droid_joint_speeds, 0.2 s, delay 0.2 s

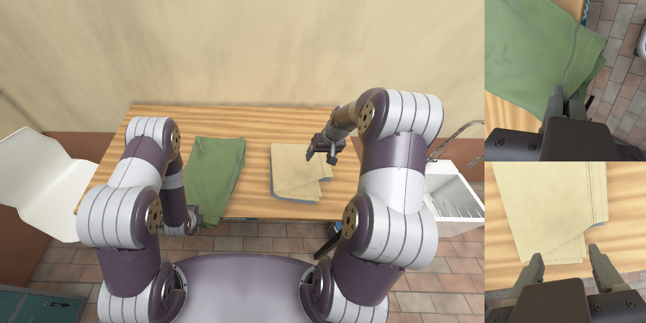R joints 13 24 25 87 4 34 -16, 509 -279 991, 17 1 -99, 0 -100 -1, 67. L joints -2 32 47 125 1 -52 -91, 334 184 835, 47 0 -88, -88 4 -47, 11. Torso joints 740. Base. Camera 17 0 1608, 60 1 -80, 1 -100 0

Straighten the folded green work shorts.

[0.00, 0.00, 0.00, 0.00, 0.00, 0.00, 0.00, 0.29, -0.01, 0.02, 0.04, -0.01, 0.01, -0.06, 0.01, 0.60, 0.000, 0.000, 0.000, 0.00]
